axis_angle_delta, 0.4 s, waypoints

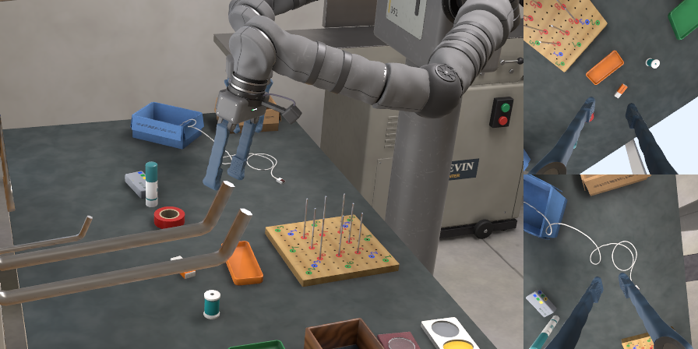R 500 46 108, 0 0 -100, -99 15 0, 32. L 669 419 185, 20 -3 -98, 78 61 14, 62. Camera 1106 1764 899, -32 -84 -45, -94 33 5

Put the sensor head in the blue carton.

right position: -3.0 4.8 -0.8; rotation: 0.00 0.00 1.00 23.7
left position: 0.0 0.0 0.0
